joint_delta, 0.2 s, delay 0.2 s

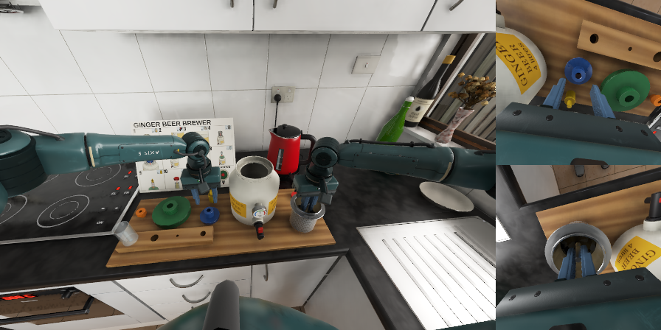R joints 90 54 -101 109 86 -80 56, 435 -237 103, 0 0 -100, 1 100 0, 11. L joints 96 22 -110 84 -82 74 -120, 502 88 102, -1 1 -100, 0 100 1, 47. Torso joints 493. Base. Camera 115 -10 535, 79 -9 -61, -11 -99 0

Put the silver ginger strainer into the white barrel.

R574506505511561453497494 L503500498501503500500500 T498 B500500500
